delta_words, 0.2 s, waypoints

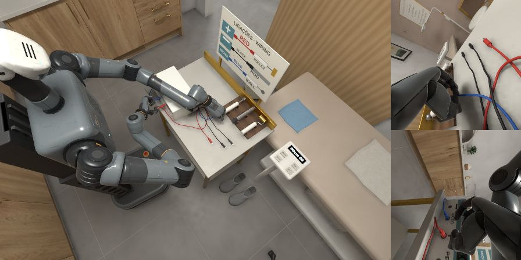R -224 943 564, 58 69 43, -42 -20 88, 10, tips 17 28 108, 26 65 109, 6 44 74, -13 41 66. L 142 999 527, 35 91 21, -74 13 66, 0, tips 18 -38 107, 24 -49 108, 6 -44 65, -13 -41 58. Base. Camera 1827, 0 92 40, 100 0 0

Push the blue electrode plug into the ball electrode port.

R right 1 down 1 away 1 tipaway 0 close 1t500500500i500501500m500500500r500500500 L right 4 down 1 away 5 tipaway 0t500492496i499507496m500499498r500499499 B500500500
